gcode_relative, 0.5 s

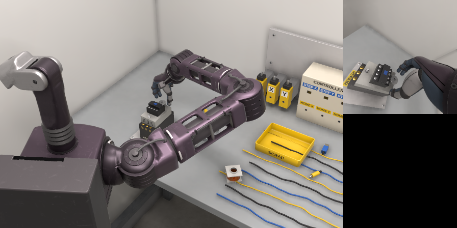R 510 -162 123, -1 -1 -100, 73 68 -1, 44, tips 12 11 104, 20 68 105, 6 68 106, -9 34 55, -18 33 50. Base. Camera -685 -349 1042, 77 11 -63, 10 -99 -4

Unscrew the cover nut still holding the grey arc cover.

G91 G1 X1.7 Y2.7 Z-13.4 A0.4 B0.0 C-1.0 S44.5
